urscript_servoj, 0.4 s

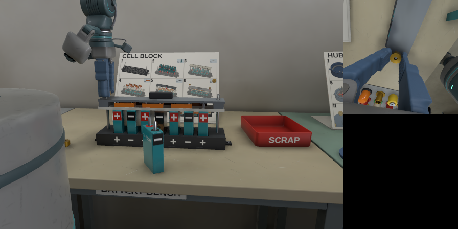R joints 21 33 118 1 29 -100, 472 -167 953, 0 1 -100, -98 20 0, 24. Torso joints 264. Base. Camera -311 -275 1079, 96 -11 -25, -12 -99 -1
servoj([0.3633, 0.5676, 2.0625, 0.0102, 0.5114, -1.7426])
rq_move(188)
set_torso([0.264])
set_base([0.000, 0.000, 0.0000])

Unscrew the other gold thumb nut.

servoj([0.3804, 0.5737, 2.0461, -0.0026, 0.5190, -2.6860])
rq_move(255)
